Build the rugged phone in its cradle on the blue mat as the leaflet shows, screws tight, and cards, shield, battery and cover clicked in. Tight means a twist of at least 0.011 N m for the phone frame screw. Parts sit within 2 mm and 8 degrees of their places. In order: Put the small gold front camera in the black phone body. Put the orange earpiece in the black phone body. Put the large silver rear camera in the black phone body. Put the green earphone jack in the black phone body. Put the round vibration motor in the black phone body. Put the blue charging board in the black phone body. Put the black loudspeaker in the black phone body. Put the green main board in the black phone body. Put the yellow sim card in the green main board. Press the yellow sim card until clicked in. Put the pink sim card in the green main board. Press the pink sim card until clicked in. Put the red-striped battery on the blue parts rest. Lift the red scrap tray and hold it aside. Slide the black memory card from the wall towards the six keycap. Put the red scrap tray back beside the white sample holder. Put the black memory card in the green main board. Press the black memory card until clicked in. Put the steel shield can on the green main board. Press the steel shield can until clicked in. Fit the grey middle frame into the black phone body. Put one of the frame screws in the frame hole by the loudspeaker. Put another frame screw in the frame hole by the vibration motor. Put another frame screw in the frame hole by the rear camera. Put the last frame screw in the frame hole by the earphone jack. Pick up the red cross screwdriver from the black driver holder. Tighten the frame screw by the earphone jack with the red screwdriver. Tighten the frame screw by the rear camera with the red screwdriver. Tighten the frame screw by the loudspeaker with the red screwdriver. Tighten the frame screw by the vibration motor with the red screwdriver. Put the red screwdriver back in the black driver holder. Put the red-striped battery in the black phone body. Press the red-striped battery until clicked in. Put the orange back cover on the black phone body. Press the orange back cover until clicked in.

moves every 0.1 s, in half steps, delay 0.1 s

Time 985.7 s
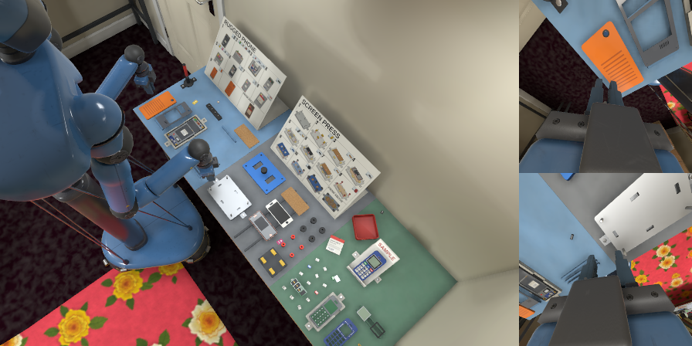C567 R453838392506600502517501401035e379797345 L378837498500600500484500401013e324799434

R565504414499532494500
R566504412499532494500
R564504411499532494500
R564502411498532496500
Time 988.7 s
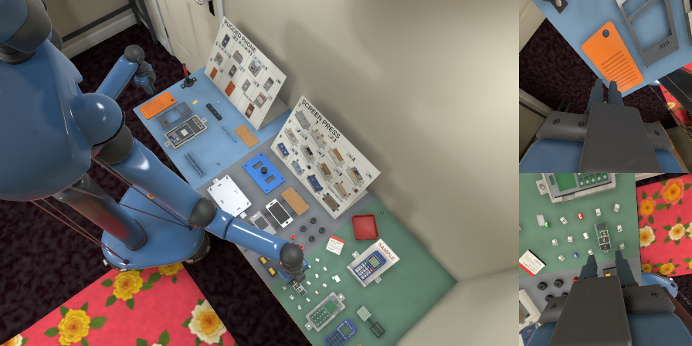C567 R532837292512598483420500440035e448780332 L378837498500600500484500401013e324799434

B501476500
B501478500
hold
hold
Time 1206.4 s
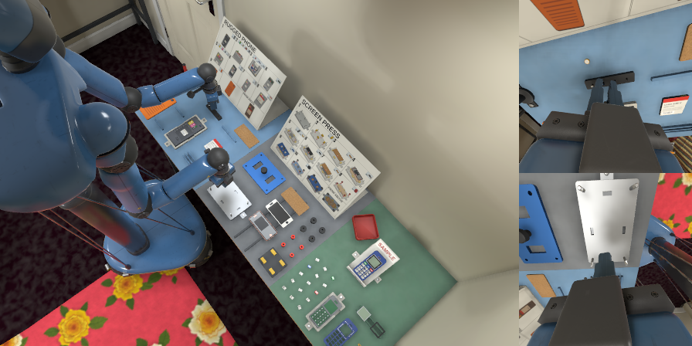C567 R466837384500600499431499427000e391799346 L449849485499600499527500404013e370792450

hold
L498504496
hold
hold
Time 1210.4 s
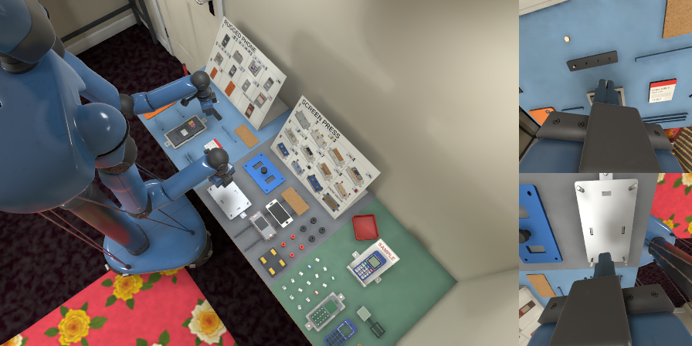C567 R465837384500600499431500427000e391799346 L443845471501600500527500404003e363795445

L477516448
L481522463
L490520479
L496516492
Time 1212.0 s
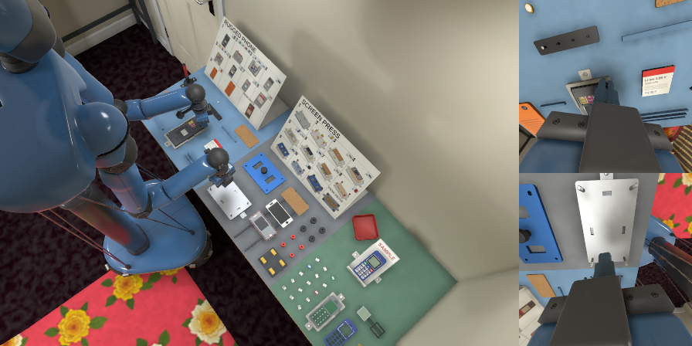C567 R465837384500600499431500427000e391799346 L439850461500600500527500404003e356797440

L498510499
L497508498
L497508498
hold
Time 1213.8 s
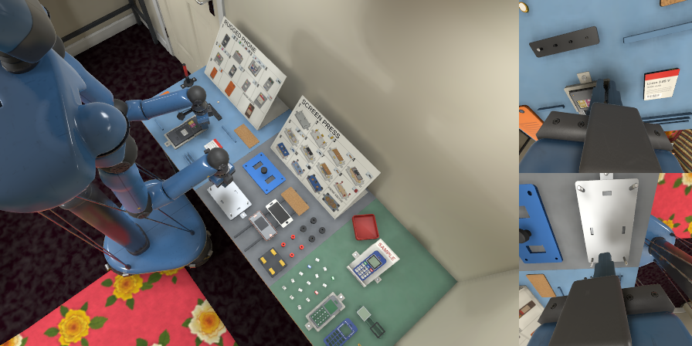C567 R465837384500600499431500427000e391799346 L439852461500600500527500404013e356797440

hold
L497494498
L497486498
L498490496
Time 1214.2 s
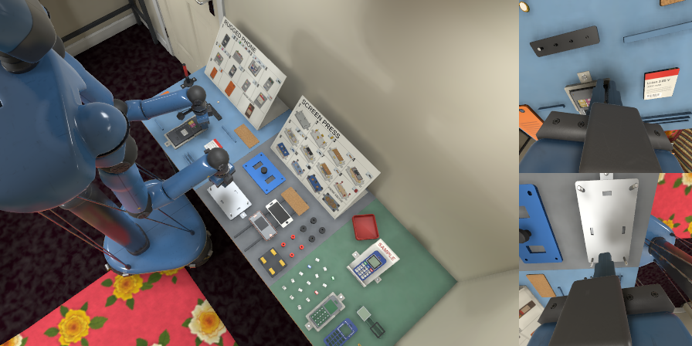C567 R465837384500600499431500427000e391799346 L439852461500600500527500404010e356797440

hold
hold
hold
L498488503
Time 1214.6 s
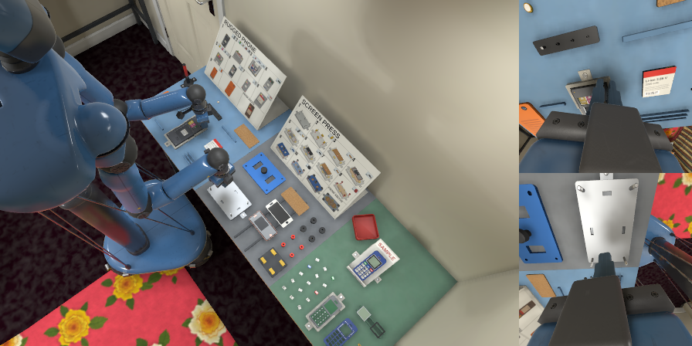C567 R465837384500600499431500427000e391799346 L439850461500600500527500404010e356797440

L501476510500500500503
L506480531
L510490550
L513496567
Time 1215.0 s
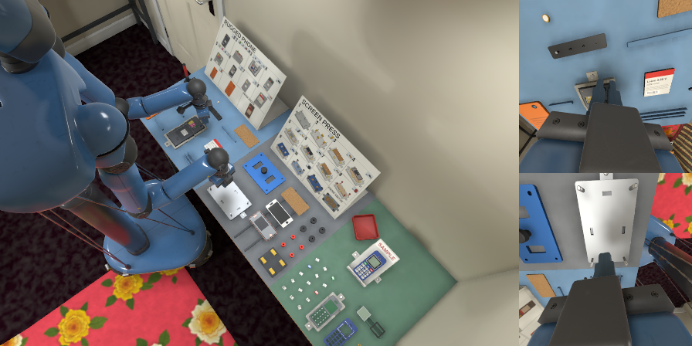C567 R465837384500600499431500427000e391799346 L440846466500600500527500404010e358797442

L517498579
L515502578
L514506569
L509512552
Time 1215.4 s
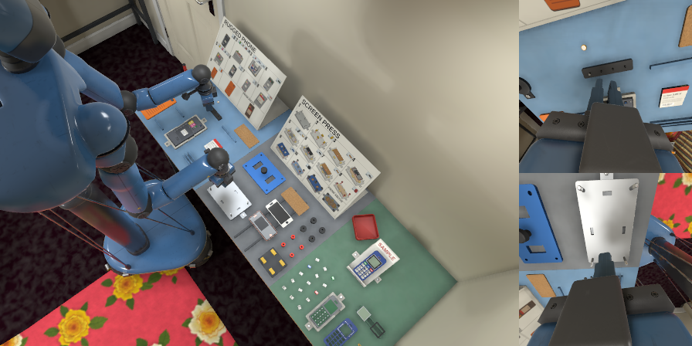C567 R466837384500600499431500427000e391799346 L444846483500600500527500404013e365794448

L505516535
L502518518
L499516504
L497508498
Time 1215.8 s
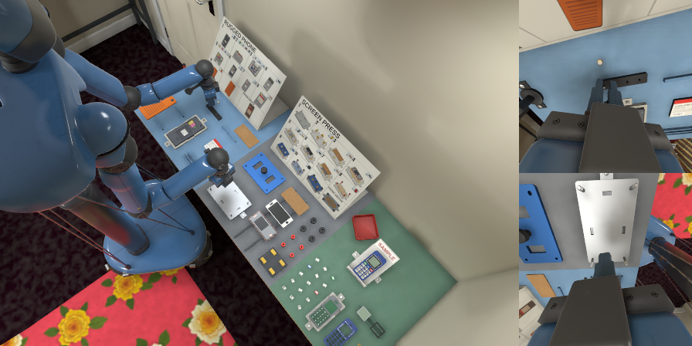C567 R465837384500600499431500427000e391799346 L446850490500600500527500404013e368792452

hold
hold
hold
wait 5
L497506498
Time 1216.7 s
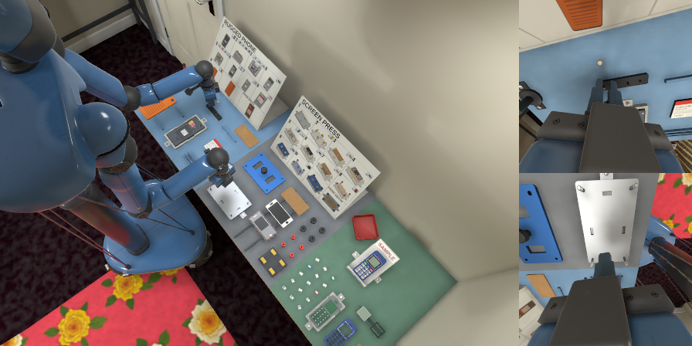C567 R465837384500600499431500427000e391799346 L446850490500600500527500404013e368792452

L497512498
L497514498
L498512499
L497508498
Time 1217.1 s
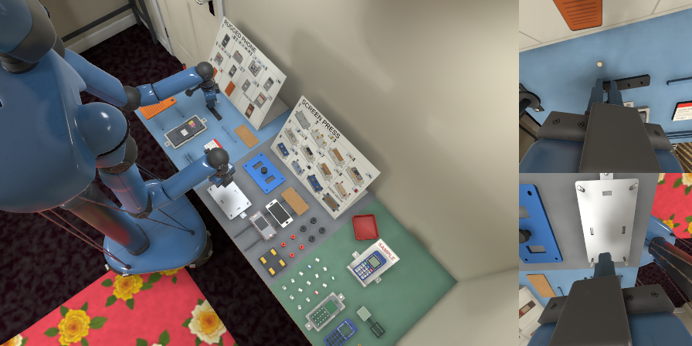C567 R465837384500600499431500427000e391799346 L446853490500600500527500404013e368792452

hold
hold
L498500499500500500487
hold
hold
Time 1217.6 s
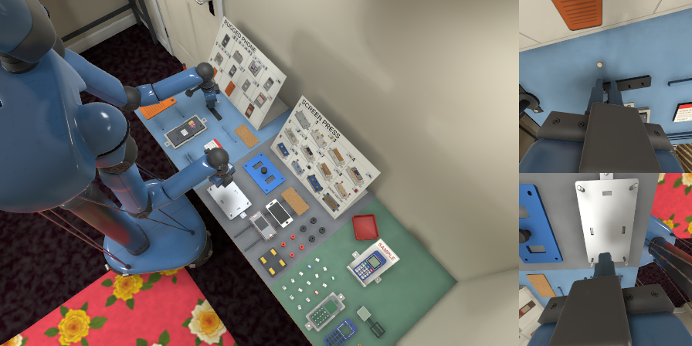C567 R465837384500600499431500427000e391799346 L446853490500600500527500404013e368792452

hold
L497500498
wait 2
L495484497
L493466493
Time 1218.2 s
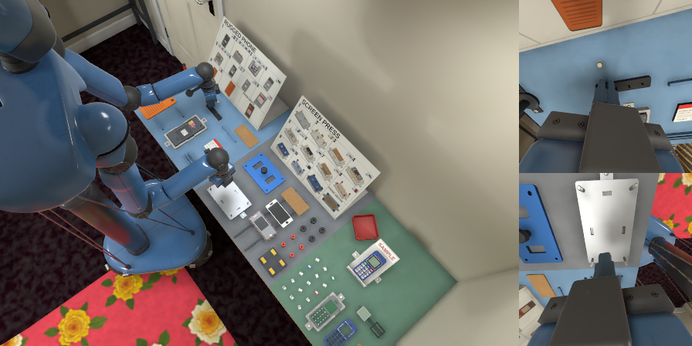C567 R465837384500600499431499427000e391799346 L446853490500600500527500404004e368792452

L476454474
L457466457
L444484443
L440500438
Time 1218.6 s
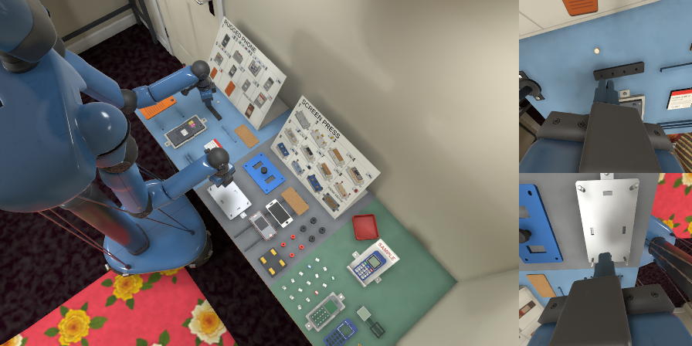C567 R466837384500600499431499427000e391799346 L441845485500600500527500404003e363794449

L449516447
L463524461
L480526479
L491522492
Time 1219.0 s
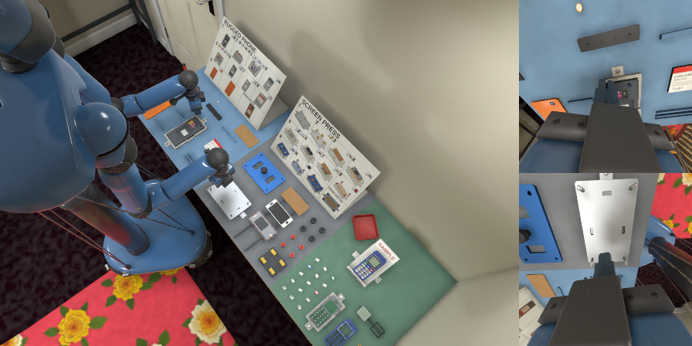C567 R465837384500600499431500427000e391799346 L431847474500600500527500404003e352798442

hold
hold
L498502499
hold
hold
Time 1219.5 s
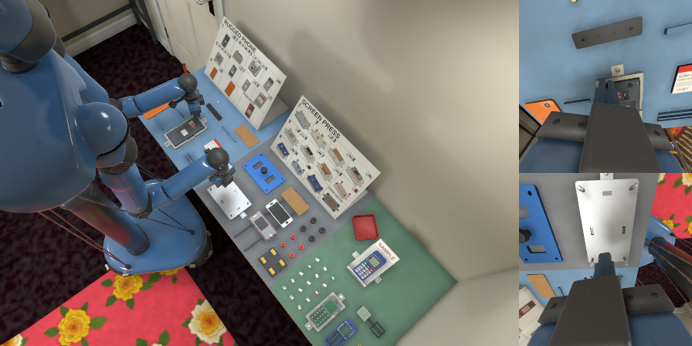C567 R465837384500600499431500427000e391799346 L430850474500600500527500404003e351798442

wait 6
L496506495
L496510495
L495510497
L497508498
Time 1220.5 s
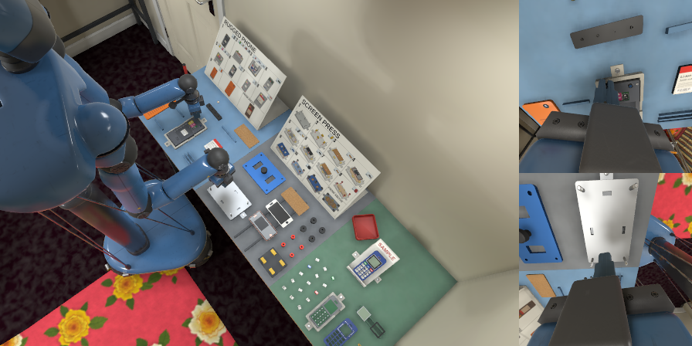C567 R465837384500600499431500427000e391799346 L430851473500600500527500404003e350798442

L498506499
L498506499
L499506497
L498504496
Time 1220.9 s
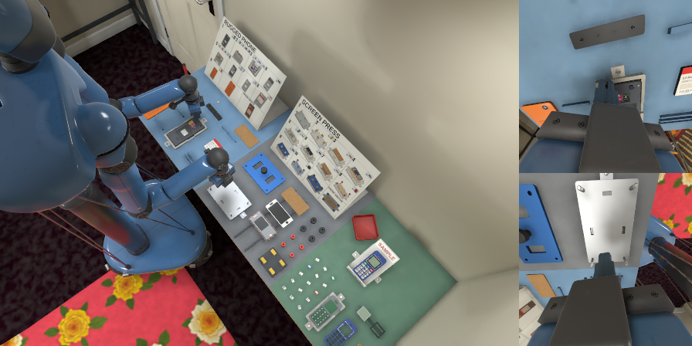C567 R465837384500600499431500427000e391799346 L430852474500600500527500404003e350798442

L497502498
L497502498
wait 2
L497502498501500498510
L497502498501500498507
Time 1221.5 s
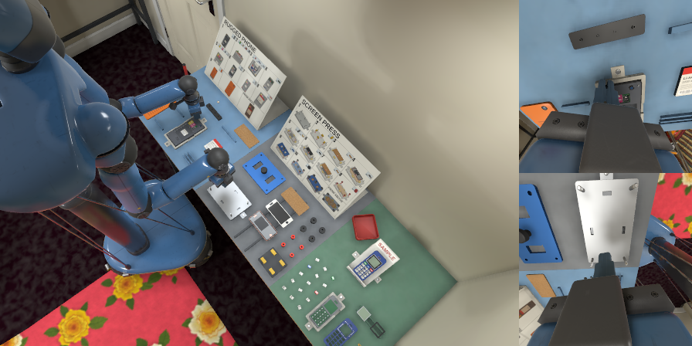C567 R465837384500600499431500427000e391799346 L430853473500600500527500404003e350798442

hold
hold
hold
hold
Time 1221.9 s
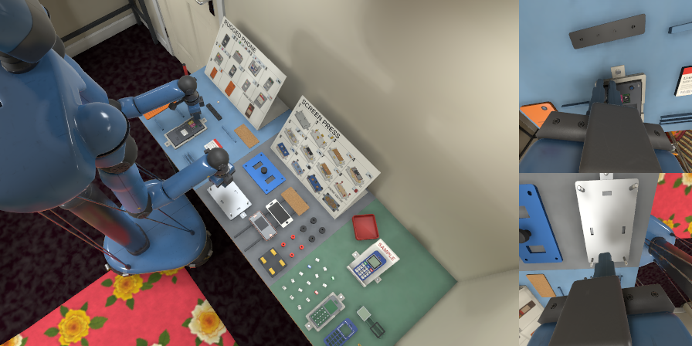C567 R465837384500600499431500427000e391799346 L430853473500600500527500404010e350799442

L499496497
L499488497
L497488498
L497494498
hold
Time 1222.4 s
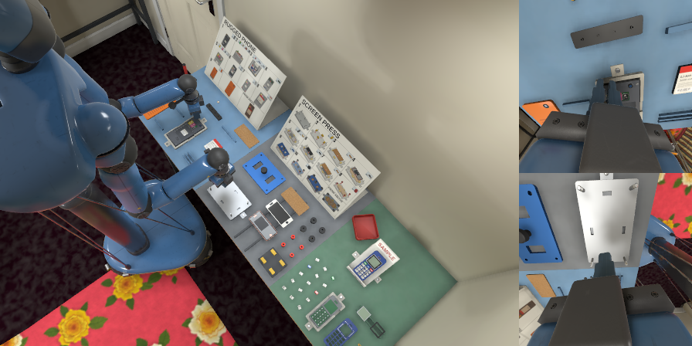C567 R465837384500600499431500427000e391799346 L430851473500600500527500404010e350799442

hold
hold
R498492496e543494519 L499492497e543480519
R498476496e543476519 L499474497e543462519
R497464498e543464519 L497462498e541450518
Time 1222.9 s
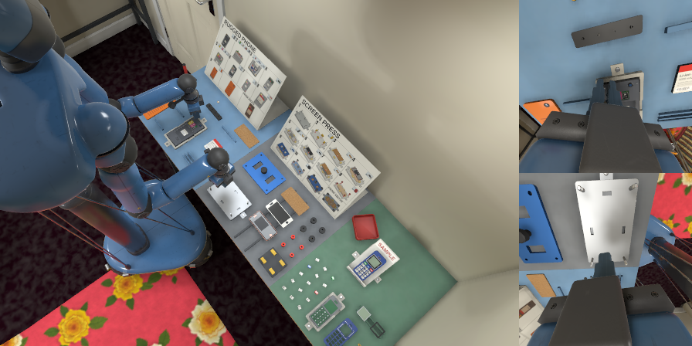C567 R465836384500600499431499427000e391799346 L430850473500600500527500404010e350798442

R497460498e543462519 L497458498e541448518
R497464498e543464519 L497464498e543450519
R498476496e543474519 L497476498e543460519
hold
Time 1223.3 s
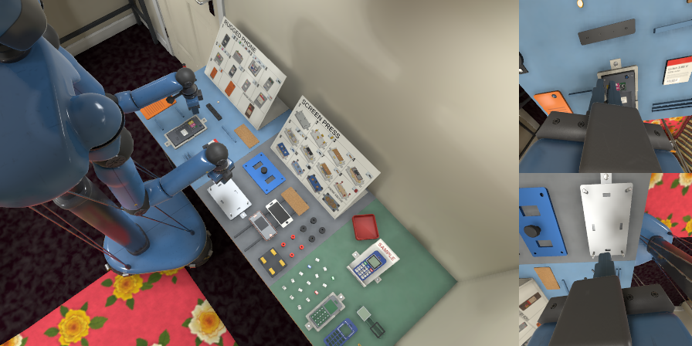C567 R465827384500600499431500427000e391790346 L430840473500600500527500404010e350789442

hold
hold
hold
hold
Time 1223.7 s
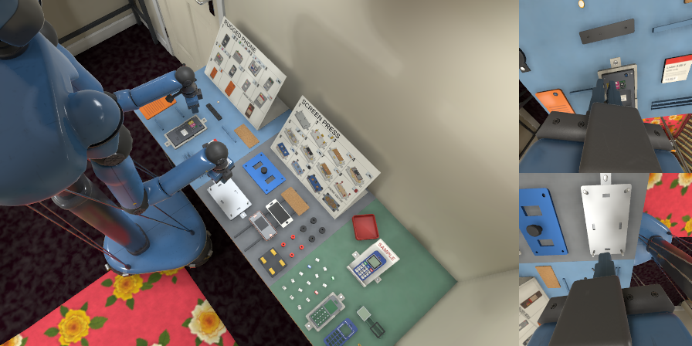C567 R466826384500600499431499427000e391788346 L430839473500600500527500404010e350787442

L498484496
L498468496500500500527
L497452501500498500500
L496442507500494500500
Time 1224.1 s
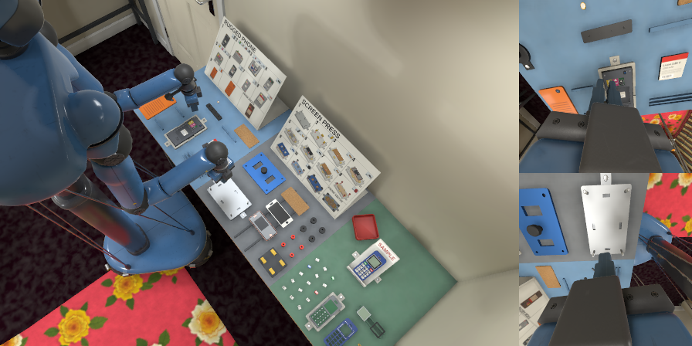C567 R465826384500600499431500427000e391788346 L430834473500600500527500404010e350787442

L492432523500488500500
L487432542501484498500
L481448564502484494500
L474470581502484494500
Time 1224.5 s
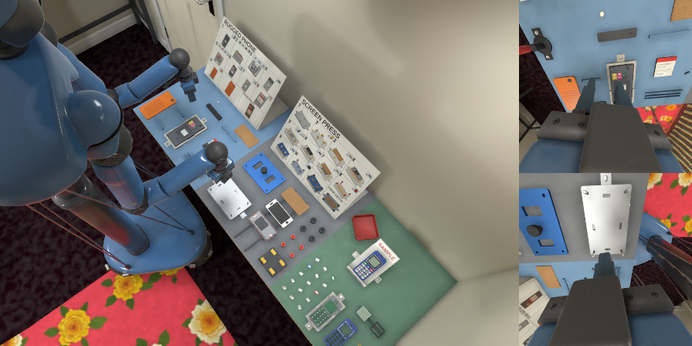C567 R466826384500600499431500427000e391788346 L428819481502600501536500407037e353787444

L471488589501482498500
L472498592501482503500
L474502593499484504500
L473504590497484505500
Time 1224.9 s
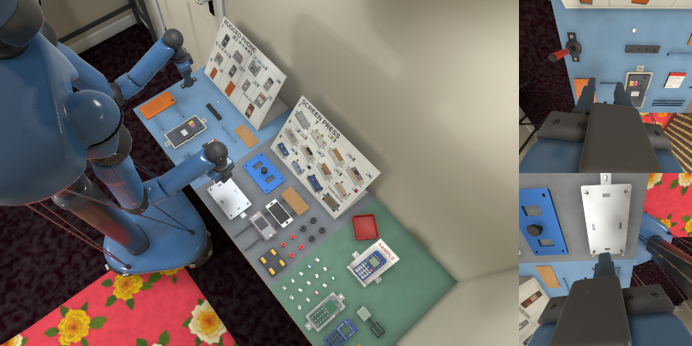C567 R465826384500600499431500427000e391788346 L422817501502600501548500412037e355785450

L474502581498482503500
L477502574501484503500
L482502560502488501500
L484502545501490498500
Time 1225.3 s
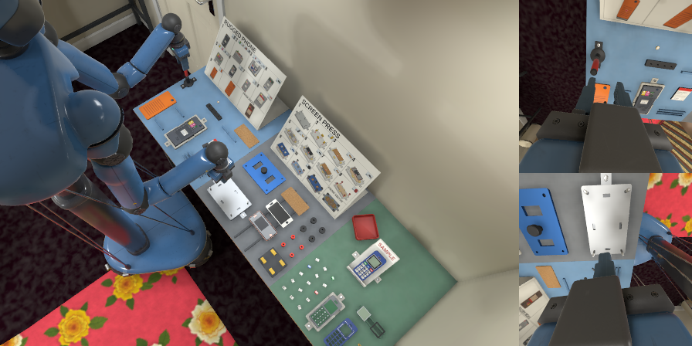C567 R466826384500600499431500427000e391788346 L417817519500600499559500419037e358782460

L489508524
L496512507
L497510498502500501500
hold
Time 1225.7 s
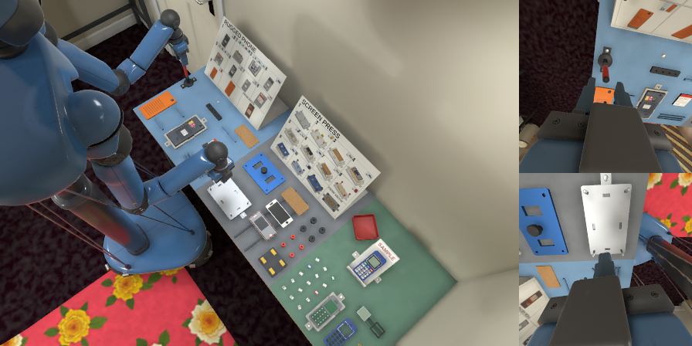C567 R465826384500600499431500427000e391788346 L415819524500600500561499421037e358781463

hold
hold
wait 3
L498506499
L498514499
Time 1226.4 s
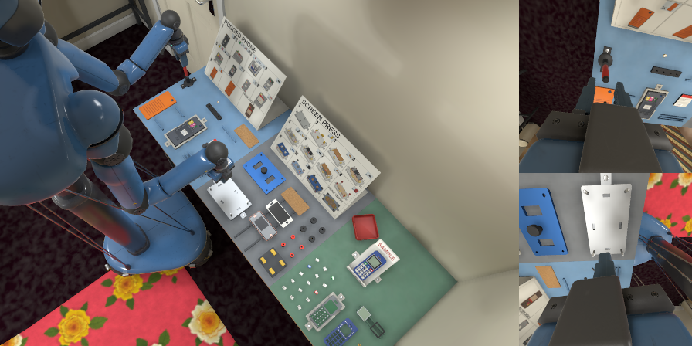C567 R465826384500600499431500427000e391788346 L415819524500600500561500421037e358781463

L498526499
L500538500
L500548500
L498554499
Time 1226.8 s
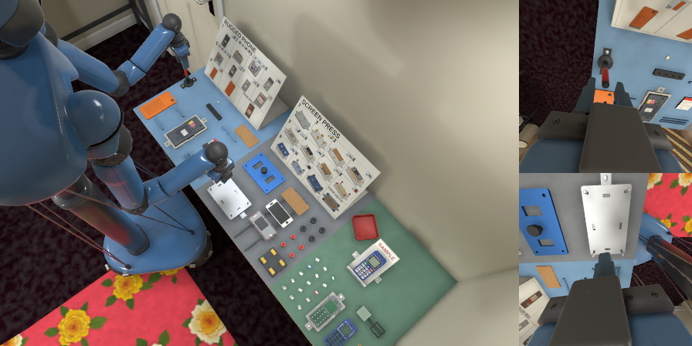C567 R466826384500600499431500427000e391788346 L416824524500600500561500421037e358782462

L497552498
L497542498
L497528498
L497516498
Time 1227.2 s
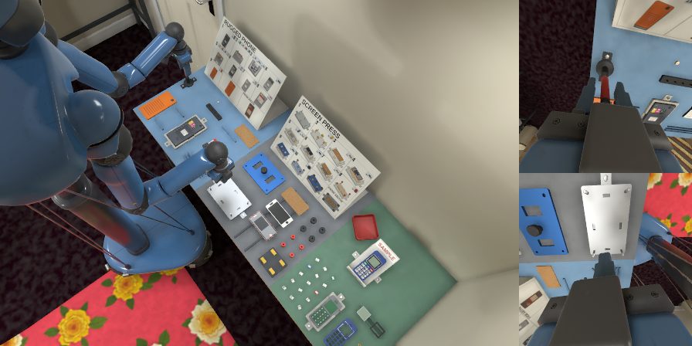C567 R466826384500600499431500427000e391788346 L416835524500600500561500421037e357782461

L497508498
hold
hold
L498500499500498500464
hold
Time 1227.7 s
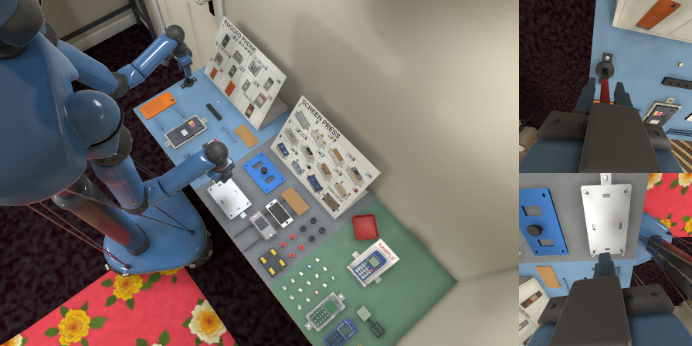C567 R465826384500600499431500427000e391788346 L416837524500600500561500421037e357782461

hold
hold
hold
hold
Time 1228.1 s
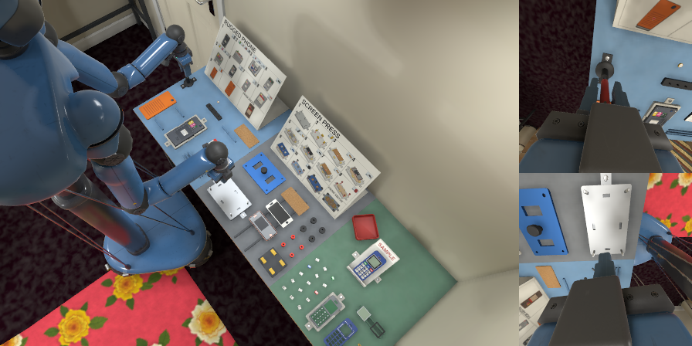C567 R466826384500600499431500427000e391788346 L416837524500600500562500421021e357782461

hold
hold
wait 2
L498488496
L498472496498498499500
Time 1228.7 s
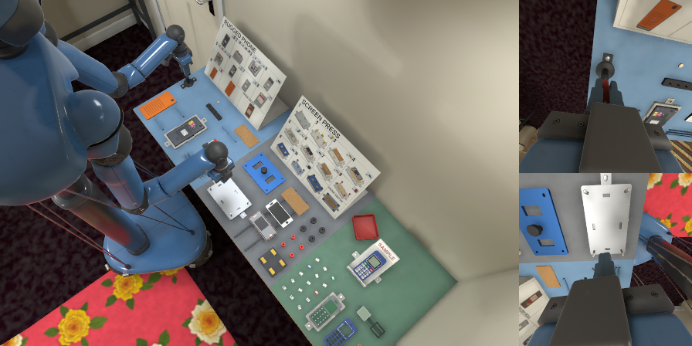C567 R465826384500600499431499427000e391788346 L416837524500600500562500421014e357782461

L498458496498486499500
L498450492498468499500
L503454471500440500500
L508464445498418499500
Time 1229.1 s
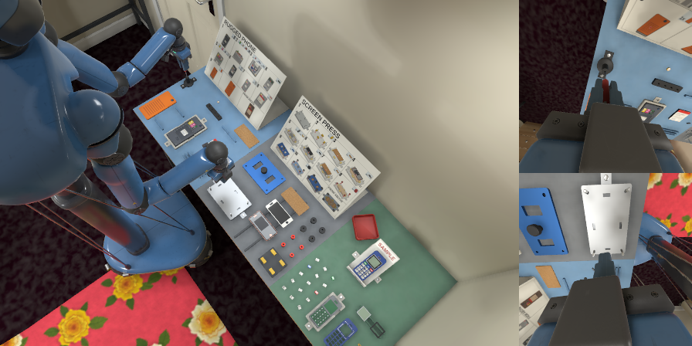C567 R465826384500600499431499427000e391788346 L416827523500600500575500434014e357782461

L512478428500406500500
L512490417500400500500
L513498412500400500500
L514502415498402499500
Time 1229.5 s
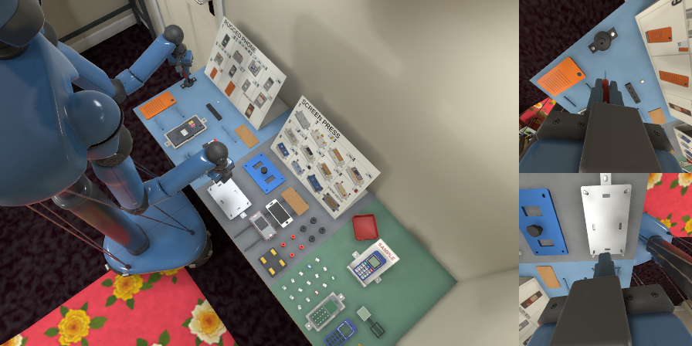C567 R466826383500600499431499427000e391788346 L419823507500600501600500501014e355784454

L514504418498402499500
L512502417498402499500
L512504417500402500500
L511510418500404500500
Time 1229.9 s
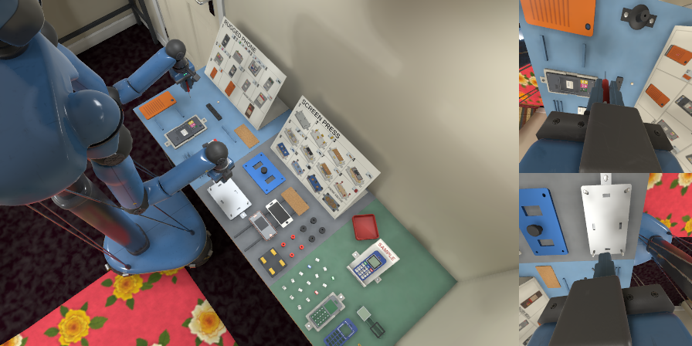C567 R466826384500600499431499427000e391788346 L423823489500600500573500568014e352786447

L510518427500404500500
L510528439498406499500
L506536458498422499500
L500538478500446500500
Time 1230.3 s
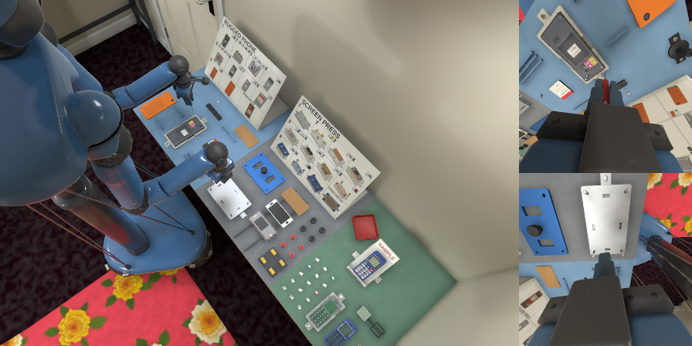C567 R466826384500600499431500427000e391788346 L426827474500600500511500599014e349787442

L497530491501472498500
L498520496501490498500
L499512497
hold
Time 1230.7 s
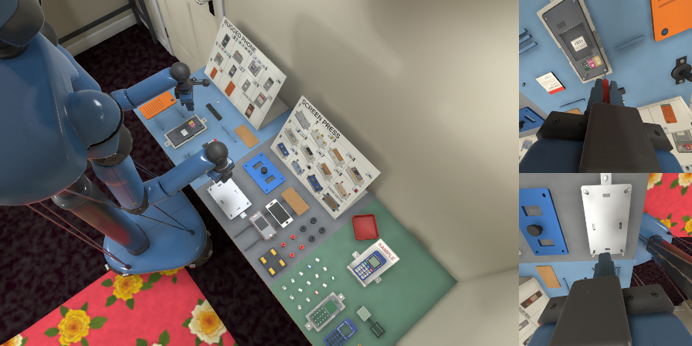C567 R465826384500600499431500427000e391788346 L426833473500600500492500600014e347788441

hold
L497500498
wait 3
L497506498
L497510498
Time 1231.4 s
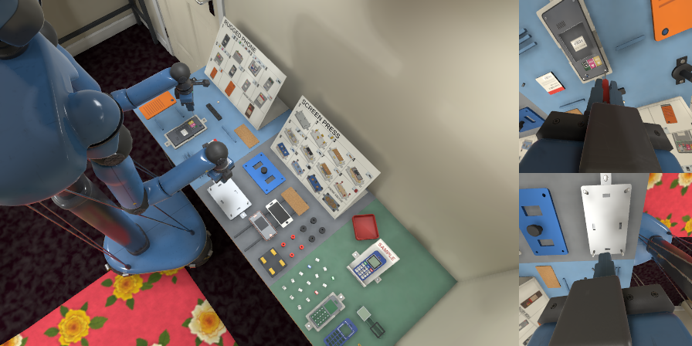C567 R465826384500600499431500427000e391788346 L426833473500600500492500600014e347788441

L497510498
L498508496
L498508496
L495508497
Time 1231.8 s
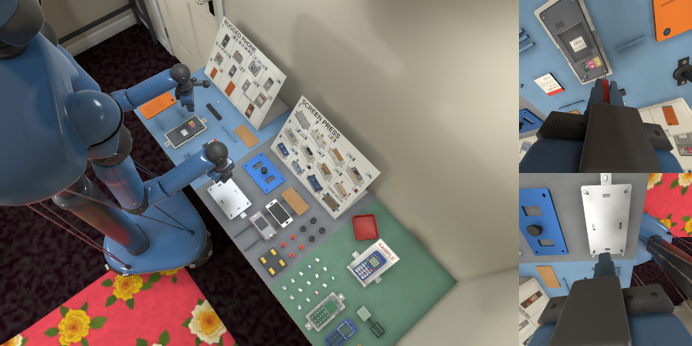C567 R466826384500600499431500427000e391788346 L426835473500600500492500600014e347788441

hold
hold
hold
L497506498499520502500
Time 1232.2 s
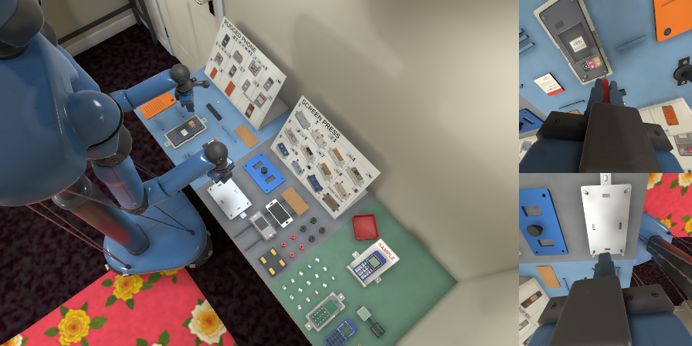C567 R465826384500600499431500427000e391788346 L426835473501600501492499600014e346788440

L497506501499554502500
L497508501500576500500
L497508501500584500500
L497506498502584501500
